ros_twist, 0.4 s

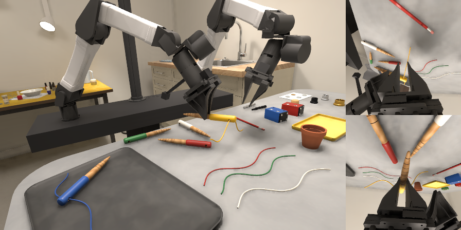R 417 94 95, 49 32 -81, -47 88 7, 15. L 428 256 109, -3 -53 -85, 79 51 -35, 20. Camera 899 -231 312, -86 38 -34, 43 90 -6

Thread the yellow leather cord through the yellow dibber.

right_twist: {linear: {x: -0.001, y: -0.002, z: 0.005}, angular: {x: 0.00, y: 0.00, z: -0.01}}
right_gripper: {position: 0.010}
left_twist: {linear: {x: 0.003, y: 0.000, z: 0.000}, angular: {x: 0.00, y: -0.01, z: -0.01}}
left_gripper: {position: 0.020}
